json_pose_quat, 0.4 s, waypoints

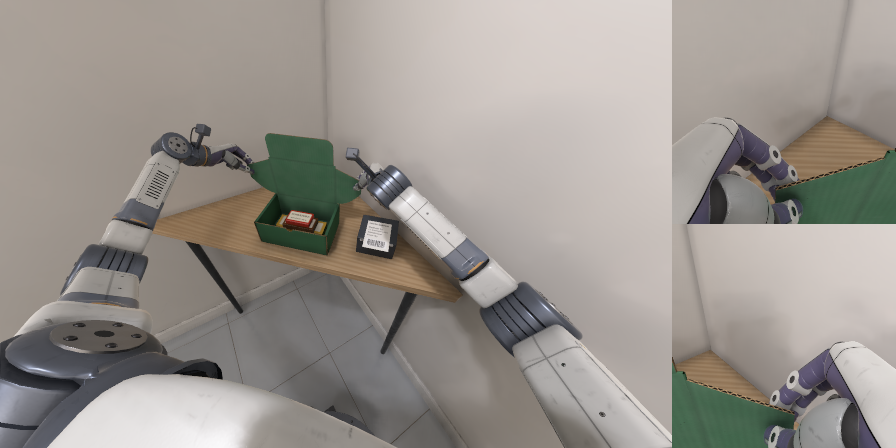R 673 179 193, 26 58 -77, 97 -17 19, 1, tips 15 38 125, 24 53 126, 7 54 126, -10 40 66, -21 39 60. L 628 536 192, 32 -57 -76, -92 -37 -11, 0, tips 15 -40 124, 24 -53 125, 7 -55 126, -10 -40 65, -21 -39 59. Base. Head 22 45. Camera 126 30 591, 65 26 -71, 37 -93 0
{"right": {"position": [0.673, 0.179, 0.193], "rotation": [0.140, -0.700, -0.629, -0.308], "gripper": 0.001, "thumb": [0.015, 0.038, 0.125], "index": [0.024, 0.053, 0.126], "middle": [0.007, 0.054, 0.126], "ring": [-0.010, 0.040, 0.066], "little": [-0.021, 0.039, 0.060]}, "left": {"position": [0.628, 0.536, 0.192], "rotation": [0.149, 0.767, -0.541, 0.312], "gripper": 0.000, "thumb": [0.015, -0.040, 0.124], "index": [0.024, -0.053, 0.125], "middle": [0.007, -0.055, 0.126], "ring": [-0.010, -0.040, 0.065], "little": [-0.021, -0.039, 0.059]}, "base": [0.000, 0.000, 0.000], "head": [0.383, 0.787]}

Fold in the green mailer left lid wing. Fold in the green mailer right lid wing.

{"right": {"position": [0.644, 0.186, 0.193], "rotation": [0.130, -0.802, -0.494, -0.310], "gripper": 0.000, "thumb": [0.016, 0.049, 0.121], "index": [0.022, 0.049, 0.124], "middle": [0.006, 0.047, 0.122], "ring": [-0.010, 0.040, 0.061], "little": [-0.020, 0.040, 0.055]}, "left": {"position": [0.602, 0.522, 0.192], "rotation": [0.114, 0.852, -0.396, 0.323], "thumb": [0.016, -0.051, 0.121], "index": [0.022, -0.048, 0.124], "middle": [0.006, -0.047, 0.123], "ring": [-0.010, -0.040, 0.061], "little": [-0.020, -0.041, 0.055]}}
